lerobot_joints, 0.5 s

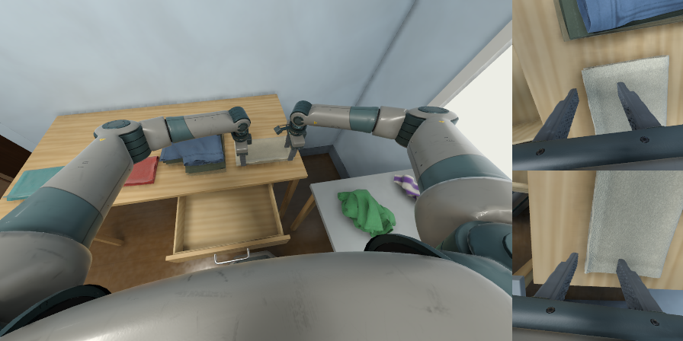R joints 68 42 -91 95 -113 73 -32, 629 -254 853, 11 0 -99, 99 -2 11, 66. L joints 71 10 -95 81 66 -77 -17, 632 -23 853, 11 0 -99, 99 -2 11, 66. Torso joints 812. Base. Head -9 57. Camera 126 -12 1523, 53 -8 -84, -15 -99 0
{"right_j1.pos": 68.4, "right_j2.pos": 41.9, "right_j3.pos": -90.8, "right_j4.pos": 95.0, "right_j5.pos": -113.3, "right_j6.pos": 73.1, "right_j7.pos": -32.1, "right_grip.pos": 52, "left_j1.pos": 70.9, "left_j2.pos": 10.3, "left_j3.pos": -94.8, "left_j4.pos": 80.8, "left_j5.pos": 66.4, "left_j6.pos": -77.1, "left_j7.pos": -17.0, "left_grip.pos": 52, "t1.pos": 812.2, "forward.pos": 0.0, "left.pos": 0.0, "turn_left.pos": 0.0, "pan.pos": -8.7, "tilt.pos": 57.3}

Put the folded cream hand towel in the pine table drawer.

{"right_j1.pos": 66.0, "right_j2.pos": 40.8, "right_j3.pos": -91.4, "right_j4.pos": 92.3, "right_j5.pos": -115.1, "right_j6.pos": 70.6, "right_j7.pos": -32.7, "right_grip.pos": 52, "left_j1.pos": 68.5, "left_j2.pos": 9.5, "left_j3.pos": -95.6, "left_j4.pos": 77.7, "left_j5.pos": 64.6, "left_j6.pos": -74.8, "left_j7.pos": -18.1, "left_grip.pos": 52, "t1.pos": 812.3, "forward.pos": -0.1, "left.pos": 0.0, "turn_left.pos": 0.0, "pan.pos": -8.7, "tilt.pos": 57.3}
